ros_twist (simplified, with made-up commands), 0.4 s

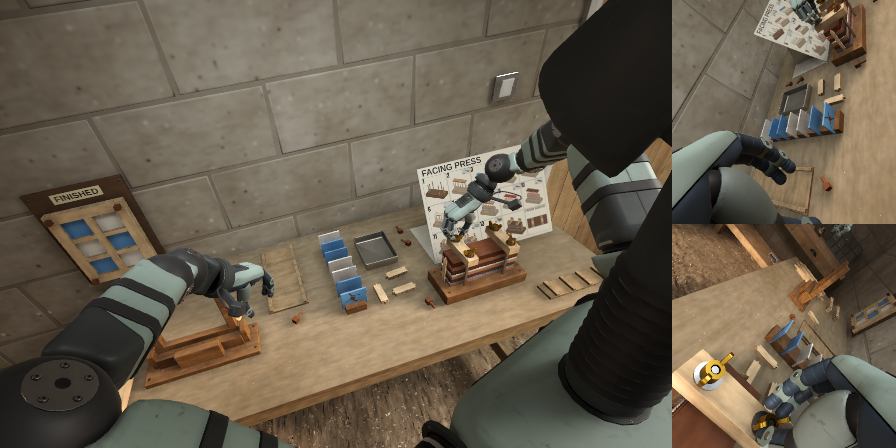R 492 -327 170, 0 1 -100, 36 93 1, 14, tips 11 26 105, 20 51 106, 5 53 106, -8 34 55. L 510 211 273, 1 0 -100, -54 84 0, 41, tips 13 -12 105, 20 -66 105, 5 -66 105, -8 -34 55. Base. Camera 31 253 779, 71 -35 -61, -52 -85 -12

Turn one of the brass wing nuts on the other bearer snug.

right_twist: {linear: {x: 0.000, y: 0.003, z: -0.003}, angular: {x: -0.02, y: 0.01, z: -2.06}}
right_gripper: {position: 0.010}
right_thumb: {thumb_x: 0.001, thumb_y: 0.002, thumb_z: 0.001}
right_index: {index_x: 0.000, index_y: 0.000, index_z: 0.000}
right_middle: {middle_x: 0.001, middle_y: -0.005, middle_z: 0.000}
right_ring: {ring_x: 0.000, ring_y: 0.000, ring_z: 0.000}
left_twist: {linear: {x: 0.000, y: 0.000, z: 0.000}, angular: {x: 0.00, y: 0.00, z: 0.00}}
left_gripper: {position: 0.041}
left_thumb: {thumb_x: 0.000, thumb_y: 0.000, thumb_z: 0.000}
left_index: {index_x: 0.000, index_y: 0.000, index_z: 0.000}
left_middle: {middle_x: 0.000, middle_y: 0.000, middle_z: 0.000}
left_ring: {ring_x: 0.000, ring_y: 0.000, ring_z: 0.000}
cmd_vel: {linear: {x: 0.000, y: 0.000}, angular: {z: 0.000}}
